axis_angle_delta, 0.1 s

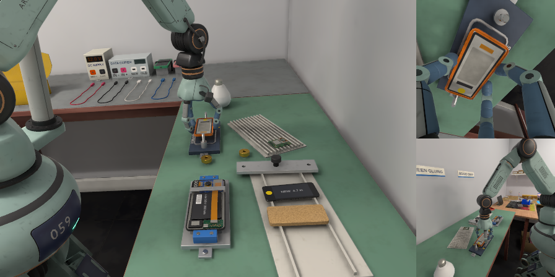R 275 373 44, -2 0 -100, -98 -18 2, 48, tips 0 -52 147, 18 13 147, -17 13 147. Base. Camera 531 -441 430, -24 86 -45, 97 23 -8

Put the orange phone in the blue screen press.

position: 0.2 0.1 -0.7; rotation: 0.30 0.63 0.72 0.7; gripper: 3.2; thumb: 0.0 1.3 -0.1; index: -0.4 -0.7 -0.2; middle: 0.4 -0.7 -0.3
base: 0.0 0.0 0.0
